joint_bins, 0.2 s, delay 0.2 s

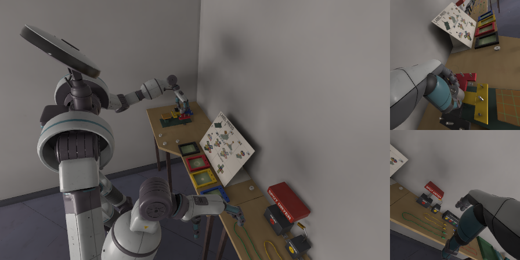R joints 1 43 55 141 50 -97 3, 396 -573 386, 27 -26 -93, 95 -11 30, 119, tips 21 -14 152, 30 130 154, 6 130 155. L joints 31 48 0 83 78 -86 -57, 640 531 110, 1 2 -100, -57 82 1, 28, tips 21 -33 153, 34 -82 155, 8 -80 155. Torso joints 555. Base. Camera 200 -827 1019, 30 72 -62, 93 -36 3

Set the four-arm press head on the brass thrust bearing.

128 128 128 128 128 128 128 255 128 128 128 128 128 128 128 128 128 128 128 128 127 128 128 127 35 127 147 134 129 118 131 128 120 131 128 128 128 128
